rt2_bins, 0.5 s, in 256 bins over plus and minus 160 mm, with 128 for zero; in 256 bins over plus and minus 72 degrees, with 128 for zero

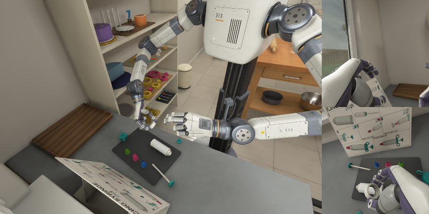R 513 -122 168, -36 69 -63, 90 9 -42, 32, tips 15 24 124, 24 72 126, 6 69 125, -10 43 56, -22 42 51. L 551 93 361, 29 -80 -52, -66 22 -72, 53, tips 15 -13 124, 23 -81 125, 6 -81 125, -10 -40 66, -22 -39 60. Camera 840 399 787, -47 -61 -64, -76 65 -6

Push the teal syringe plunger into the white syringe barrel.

0 158 165 181 170 148 113 210 128 128 128 128 128 128 128 128 128 127 129 128 128 128 128 127 85 64 86 115 118 113 128 128 128 128 128 128 128 128 128 128 128 128 128 128 128
